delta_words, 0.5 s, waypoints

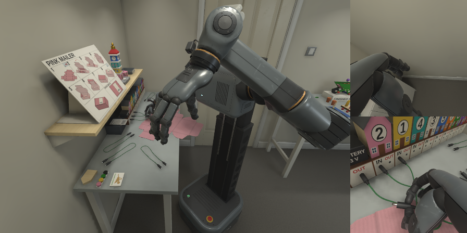R -225 704 1186, -32 89 -33, -44 17 88, 0, tips 17 34 108, 25 55 109, 6 45 63, -14 43 57. L 3 220 342, 0 100 0, 79 0 61, 96, tips 17 13 122, 29 -106 123, 6 -107 125, -18 -107 121. Base. Camera 743, 0 51 86, 100 0 0

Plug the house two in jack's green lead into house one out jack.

R left 53 down 1 away 117 tipnear 2 cw 35 tipright 1 open 1t502505498i499495497m500500500r500500501 L left 1 B500500500
